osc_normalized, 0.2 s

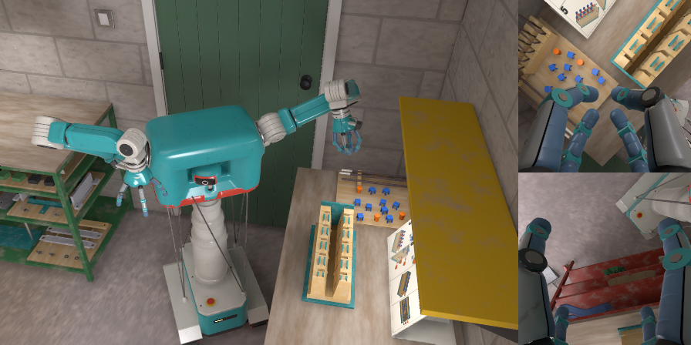R 322 -269 289, 0 0 -100, 0 100 0, 126, tips 0 -73 123, 72 0 123, 0 72 123, -72 0 123. L 361 438 350, 33 19 -92, 78 -61 16, 22, tips 0 18 123, 18 0 123, 0 -18 123, -18 0 123. Base. Camera 1494 -293 1287, -74 26 -62, 33 95 1

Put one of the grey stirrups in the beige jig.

[0.000, 0.000, 0.000, 0.000, 0.000, 0.000, -1.00, 0.000, 0.000, 0.000, 0.000, 0.000, 0.000, 0.000, 0.000, 0.000, 0.000, 0.000, 0.000, -0.032, 0.262, -0.149, 0.028, -0.068, 0.172, 0.64, 0.000, 0.000, 0.000, 0.000, 0.000, 0.000, 0.000, 0.000, 0.000, 0.000, 0.000, 0.000, 0.000, 0.000, 0.000]
